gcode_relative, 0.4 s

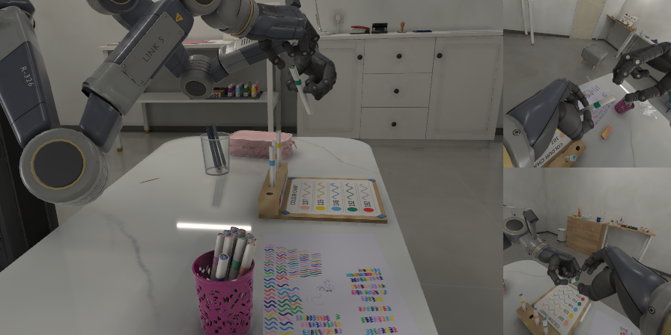R 495 40 337, 17 62 -77, 89 23 39, 26, tips 15 26 124, 24 67 126, 6 67 125, -10 41 66, -22 39 59. L 511 90 263, -40 -74 -55, -90 42 10, 1, tips 16 -34 106, 18 -55 109, 6 -45 64, -11 -43 57, -22 -41 51. Base. Camera 550 -766 404, -16 93 -33, 99 15 -3

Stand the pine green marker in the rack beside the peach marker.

T1 G91 G1 X-2.1 Y16.0 Z-14.2 A-3.2 B-3.0 C-2.9 S26.2
T2 G91 G1 X0.0 Y0.0 Z0.0 A0.0 B0.0 C0.0 S0.0
